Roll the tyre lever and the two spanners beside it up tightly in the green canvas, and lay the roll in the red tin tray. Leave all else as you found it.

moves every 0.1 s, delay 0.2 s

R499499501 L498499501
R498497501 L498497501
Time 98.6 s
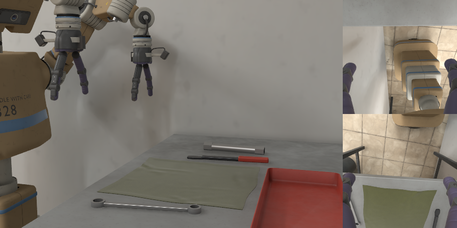C508 R436521494500600500527500596126t500426646i500574647e381453476 L475530568500600500472500404126t500575646i500426647e431463605

R498491500e506497499 L498491501e498492498
R498484500e509491497 L498484501e496483500
R499478501e509486499 L498478500e495477499
R499474501e507483503 L499474501e494476496
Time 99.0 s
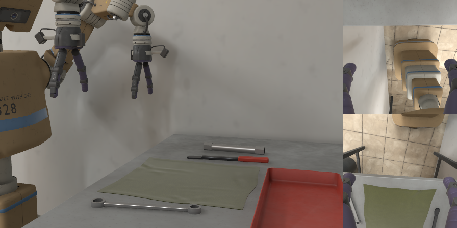C508 R436518494500600500527500596126t500426646i500574647e382453476 L475527568500600500473500404126t500575646i500426647e430461604

R499471501e504480507 L499471501e493476495
R499474501e502479506 L499474500e496477497
R498477500e502480503 L499477500e498479498
R499478500e502480502 L499478501e499479499
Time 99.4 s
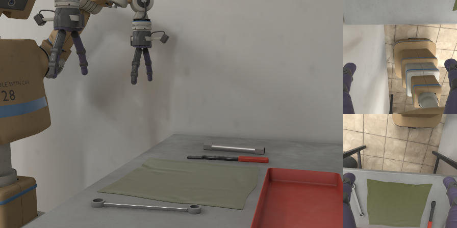C508 R436507494500600500527500596126t500426646i500574647e383445477 L475516568500600500472500404126t500575646i500426647e427450604

R499478501e502480503 L499477501e499479499
R499478501e501480503 L499478501e499479499
R498478501e501480502 L498478500e499479499
R498479500e502481502 L498478500e499480499
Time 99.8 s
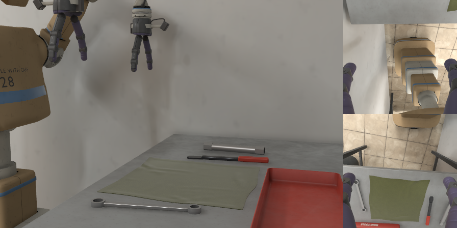C508 R436498494500600500527500596126t500426646i500574647e383435478 L475507568500600500472500404126t500575646i500426647e425440604

R499479500e502481502 L499479501e499480499
R499482500e503482499 L499483501e500480500
R499489501e504487496 L499489501e502485501
hold
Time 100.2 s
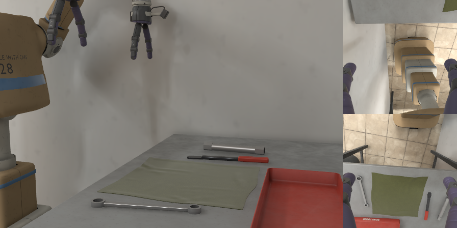C508 R436489494500600500527500596126t500426646i500574647e383426478 L475498568500600500473500404126t500575646i500426647e424430604

hold
hold
hold
hold
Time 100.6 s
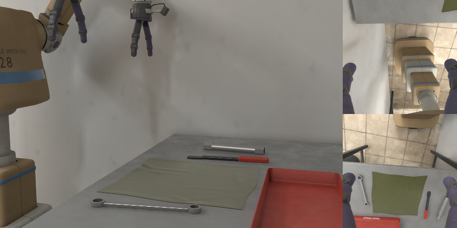C508 R437488494500600500527500596126t500426646i500574647e384423477 L475497568500600500472500404126t500575646i500426647e425426605

hold
B503498500
B508496500
B513494499
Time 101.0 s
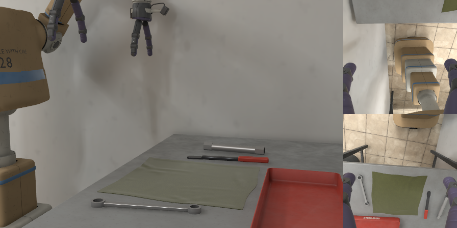C508 R436488494500600500527500596126t500426646i500574647e384423477 L475497568500600500472500404126t500575646i500426647e424426605

B518492499
B522490499
B526488499
B530486499
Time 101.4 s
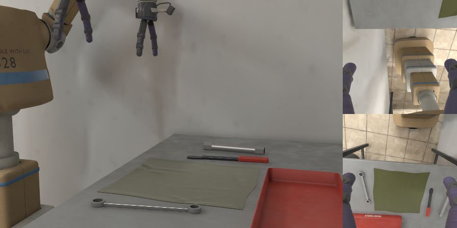C508 R442488489500600500528500596126t500426646i500574647e388423473 L481497564500600500472500404126t500575646i500426647e429426601

B534485498
B537483498
B539482498
B541481498
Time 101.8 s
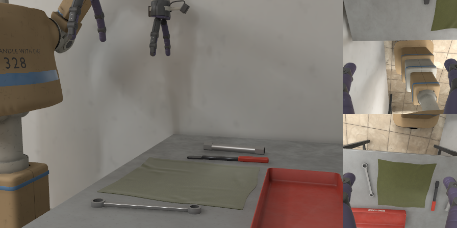C508 R453488479500600500528500596126t500426646i500574647e398423464 L492497553500600500472500404126t500575646i500426647e440426591

B543480498
B544480498
R498499500 B545479498
B545479498
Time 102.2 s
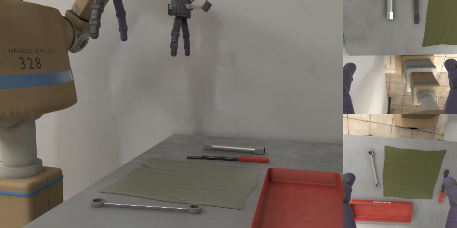C508 R467488466500600500529500596126t500426646i500574647e412423451 L507497540500600500471500404126t500575646i500426647e454426578

B543480498
B544480498
B541481498
B539482498
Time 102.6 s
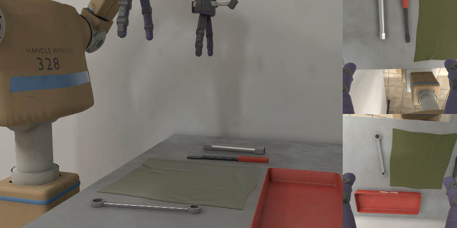C508 R482488451500600500529500596126t500426646i500574647e428423437 L523497525500600500471500404126t500575646i500426647e470426564

B536483498
B533485499
B530486499
B527487499
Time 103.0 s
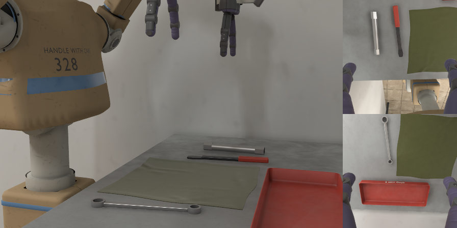C508 R496488438500600500530500595126t500426646i500574647e441423424 L536497512500600500470500405126t500575646i500426647e485426551

B523490499
B518492499
B514493499
B509496500
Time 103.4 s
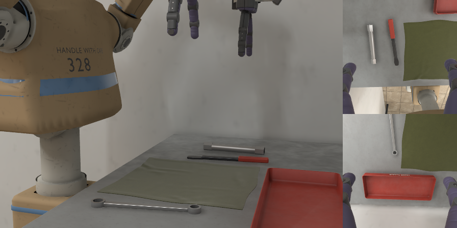C508 R505488430500600500530500595126t500426646i500574647e450423415 L545496503500600500470500405126t500575646i500426647e494426542

hold
L498499502
hold
hold
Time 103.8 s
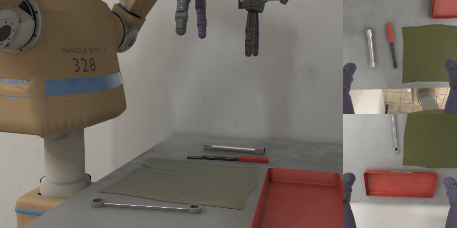C508 R507488428500600500530500595126t500426646i500574647e454422412 L548496501500600500470500405126t500575646i500426647e498426539

hold
hold
hold
hold
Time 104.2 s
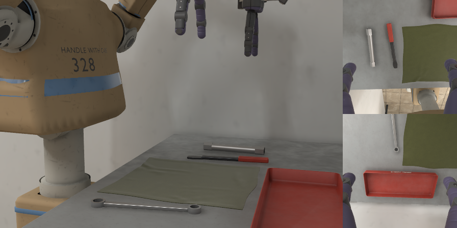C508 R507488428500600500530500595126t500426646i500574647e454423412 L548497501500600500470500405126t500575646i500426647e498426539

hold
hold
hold
hold
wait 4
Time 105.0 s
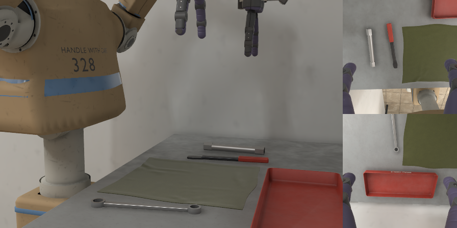C508 R507488428500600500530500595126t500426646i500574647e454423412 L548497501500600500470500405126t500575646i500426647e498426539

hold
R496506501t500503500i500497500 L498505502t500497500i500504500
R493513500500499500500t500512500i500488500e498502487 L498511503t500488500i500512500
R491520500e496502483 L497516504500499500500t500488500i500512500e513507507
R489524500500498500500t500510499i500490499e497504481 L496519505t500490500i500511500e516510510
R488525501t500507500i500490500e500509480 L497522506t500493500i500511500e517512511
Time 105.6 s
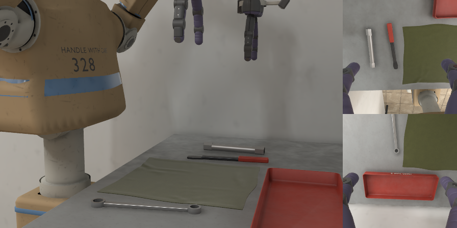C508 R505492428499600500529500596115t500434647i500566647e453423409 L548500502500600500470500405115t500567646i500434647e499426540

R487526501500498500500t500506500i500489500e503511479 L497523507500499500500t500495500i500511500e518513512
R488527501t500505500i500488500e504512481 L497524507t500495500i500511500e518514512
R488527501500498500500t500506500i500489499 L497524507500499500500t500494500i500511500
R488527501t500507500i500489494 L496524506500499500500t500493500i500511500
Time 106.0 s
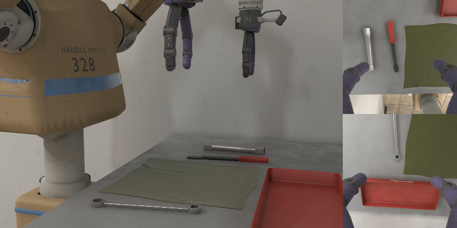C508 R501503428500600500527500596093t500443646i500553647e453426401 L547510504500600500472500404093t500557646i500448647e506431546

R487527500501498500500t500508500i500488489 L496524506t500492500i500511500
R487527500501498499500t500508499i500487485 L496524507500499500500t500492500i500512500
R487527500t500508496i500489490 L496524506t500492500i500512500
R488526501500498500500t500508492i500490494 L497523506499499499500t500492500i500512500e515518508
